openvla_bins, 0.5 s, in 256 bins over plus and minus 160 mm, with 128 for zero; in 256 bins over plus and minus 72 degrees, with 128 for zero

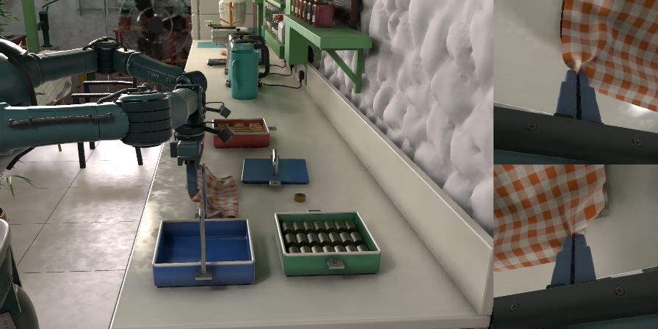R -125 52 1245, 0 94 35, -2 35 -94, 2. L -135 -1 1395, 1 94 33, 13 33 -94, 2. Base. Camera 534, 0 -94 -34

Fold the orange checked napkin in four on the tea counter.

133 156 118 128 129 128 0 139 156 120 128 135 131 0 128 128 128
